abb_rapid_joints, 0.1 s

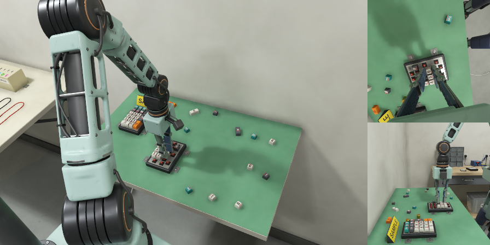R joints -39 34 -17 120 21 28 89, 410 172 51, 0 0 -100, -99 -13 0, 21. Torso joints 429. Base. Camera -106 -338 847, 57 46 -69, 55 -83 -10
MoveAbsJ [-39.1,34.5,-17.3,119.6,20.9,28.4,88.6], vmax, fine, tool0;
g_MoveTo 21.3;
Set_torso [429.4];
Set_base [0.0,0.0,0.0];

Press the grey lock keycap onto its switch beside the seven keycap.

MoveAbsJ [-39.2,33.5,-17.8,119.8,20.4,29.3,88.7], vmax, fine, tool0;
Set_base [0.0,-0.2,0.0];
